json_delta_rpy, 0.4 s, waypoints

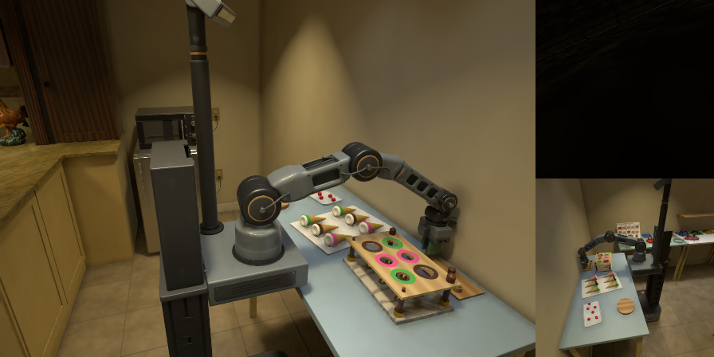R 662 -66 906, 1 0 -100, -16 -99 0, 21. Base. Camera -158 -756 1522, 29 88 -37, 95 -31 1

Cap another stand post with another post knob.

{"arm": {"position": {"x": -92.3, "y": 20.5, "z": 97.7}, "rotation": {"roll": 0.1, "pitch": 0.3, "yaw": 3.0}, "grip": 0.00}}
